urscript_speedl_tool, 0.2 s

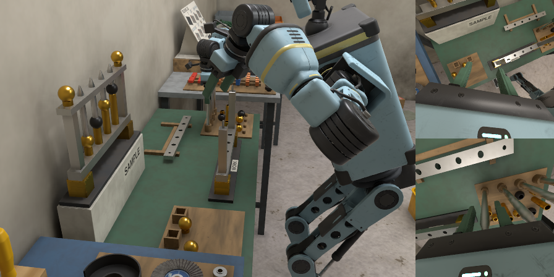R 4 569 1551, 0 100 0, 13 0 99, 43. L 23 323 947, -36 86 35, 68 -1 73, 56. Base. Camera 718, 0 44 90, 100 0 0

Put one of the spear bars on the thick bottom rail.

speedl(in_tool([0.000, -0.001, 0.002, 0.00, 0.00, 0.00]), a=5) # right
rq_move(245) # right
speedl(in_tool([0.000, 0.000, 0.000, 0.00, 0.00, 0.00]), a=5) # left
rq_move(125) # left
set_base([0.000, 0.000, 0.00])
